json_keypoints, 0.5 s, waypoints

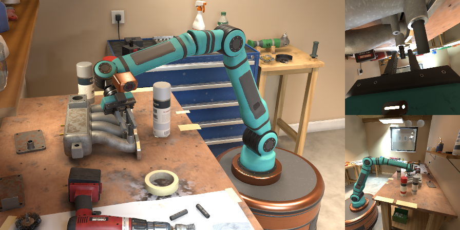R 749 437 985, -31 76 -57, -92 -38 0, 29. Base. Camera 819 1645 1614, -16 -88 -44, -99 17 2
{"arm": {"points": [786.1, 345.7, 1052.8, 771.0, 446.3, 984.8, 726.2, 427.8, 984.6]}, "base": [0.0, 0.0, 0.000]}

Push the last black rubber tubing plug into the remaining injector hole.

{"arm": {"points": [771.0, 383.4, 1106.6, 755.1, 479.4, 1032.4, 713.1, 455.9, 1026.8]}}
